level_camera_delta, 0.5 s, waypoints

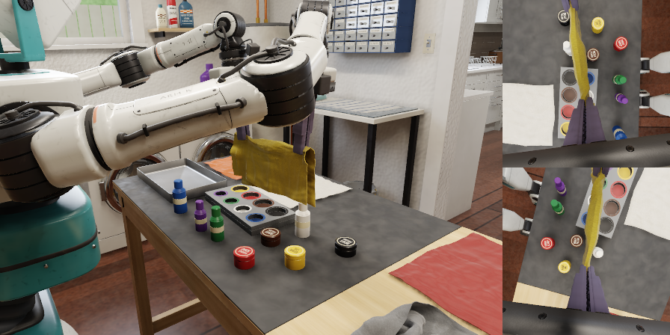R 101 212 770, -7 99 7, 74 0 68, 2. L -25 213 905, 9 99 -10, -73 0 -68, 2. Base. Camera 448, -1 31 95, 100 3 0

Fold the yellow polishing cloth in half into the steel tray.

R501501500500500500498 L501501500500500500499 B482500527
